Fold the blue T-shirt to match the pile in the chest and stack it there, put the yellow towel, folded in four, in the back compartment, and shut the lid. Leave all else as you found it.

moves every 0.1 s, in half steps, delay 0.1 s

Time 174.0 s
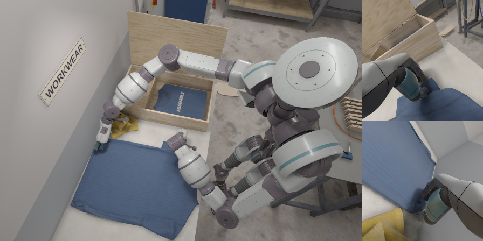C557 R396815413463593508480500402047t521524653i530592655m505593654e500711490 L519817415500600500485500401019t522461651i530423653m506419653e579795306

L500502500t500496499i500502500m500502500
L500502500t501491498i500506499m500504500
L500506500t501492498i500508498
Lt500498500i500503500m500502500
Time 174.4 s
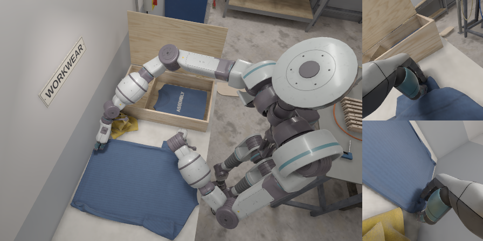C557 R396815413463593508480500402047t521524653i530592655m505593654e500711490 L519817415500600500485500401008t522453650i530427652m506423653e579795306

Lt499504501i500498501
Lt499505502
Lt499506502i500497501
L501506498t500506502i500497501m500499501
hold
Lt500506502
L500504500t500506502i500497501
Lt500506502i500496501m500498501
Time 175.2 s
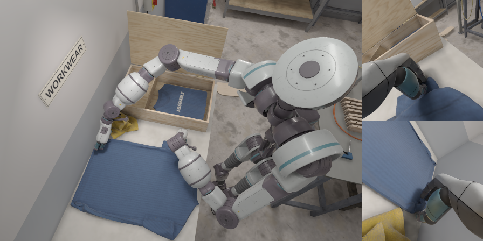C557 R396815413463593508480500402047t521524653i530592655m505593654e500711490 L520817416500600500485500401011t522456651i530426654m506423654e579795306

Lt500501501i500499500m500500501
L499506497t501497499i500503499m500502499
Lt500506502i500499501m500500501
Lt500504502m500501501
L500504500t500505502i500497501m500499501
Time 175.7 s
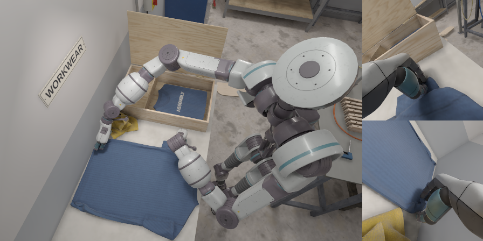C557 R396815413463593508480500402047t521524653i530592655m505593654e500711490 L519817415500600500485500401010t522456652i530425654m506424654e579795306

Lt501492498i500506498m500503499
Lt502483494i500513496m500507497
Lt502478492i499515495m500508497
L500502500t502480492i499513495m500507497
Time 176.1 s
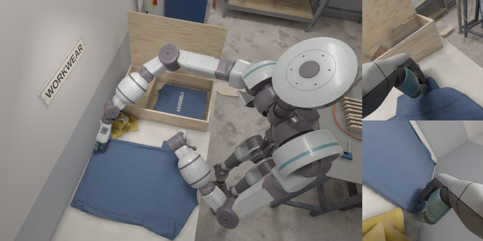C557 R396815413463593508480500402047t521524653i530592655m505593654e500711490 L519817415500600500485500401001t522450651i530430653m506427653e579795306

Lt503482493
Lt503484494i500512496
L500504500t502487495i500511496m500501500
L500506500t502490497i500509497m500500501
Lt501494498i500507498m500499501
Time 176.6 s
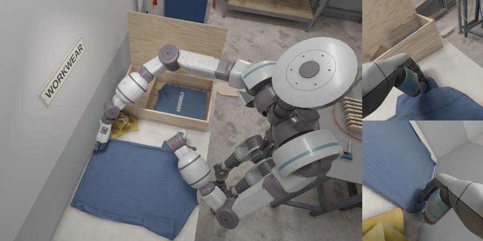C557 R396815413463593508480500402047t521524653i530592655m505593654e500711490 L519817415500600500485500401000t522448651i530430653m506432652e579795306

L500504500t501497499i500505499m500498501
Lt501496499i500506499m500499501
Lt502488496i500510497m500502500
L500506500t503482493i499513495m501505499
Lt504474489i499519492m501507497
Lt504473488i499520492m501506497
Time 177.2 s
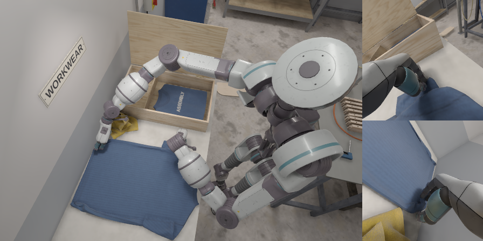C557 R396815413463593508480500402047t521524653i530592655m505593654e500711490 L519817415500600500485501401000t522448651i530430654m506434652e579795306

L500504500i499520491m500506497
Lt504473487i499521491
Lm500507497
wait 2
Lt505472487i501522491
hold
Rt501507499i500495499m500498499
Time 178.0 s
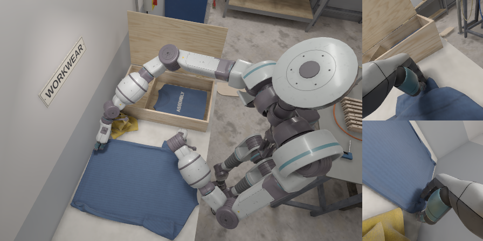C557 R396815413463593508480500402047t521524653i530592655m505593654e500711490 L519817415501600500485501401000t521447651i530430654m506435652e579795306

Rt501501500i500498500m500498500
Rt501504500i500498500 Lm501507497
Rt501510499i500494499m500496500
Rt501516497i500490498m500495499
